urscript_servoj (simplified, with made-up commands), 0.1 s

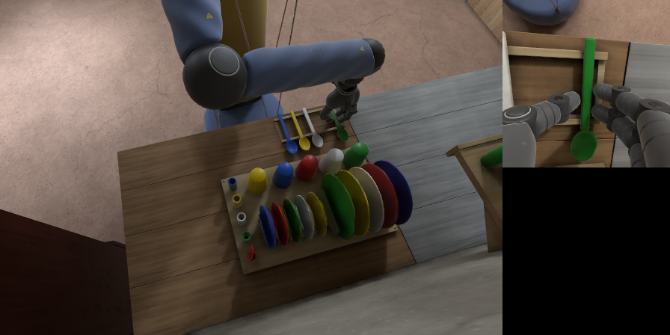R joints 76 6 -109 103 -65 -17 98, 530 191 30, -3 13 -99, 7 99 12, 15, tips 0 -20 177, 15 19 179, -15 18 179. Torso joints 855. Base. Camera 983 -314 927, -37 14 -92, 33 94 1
servoj([1.3277, 0.0983, -1.9026, 1.7917, -1.1410, -0.2982, 1.7130])
rq_move(229)
set_thumb([0.000, -0.020, 0.177])
set_index([0.015, 0.019, 0.179])
set_middle([-0.015, 0.018, 0.179])
set_torso([0.855])
set_base([0.000, 0.000, 0.0000])

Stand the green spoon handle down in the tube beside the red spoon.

servoj([1.3179, 0.0959, -1.9069, 1.7826, -1.1329, -0.3079, 1.7043])
rq_move(247)
set_thumb([0.000, -0.014, 0.177])
set_index([0.015, 0.013, 0.179])
set_middle([-0.015, 0.012, 0.179])
set_base([0.000, 0.000, 0.0004])
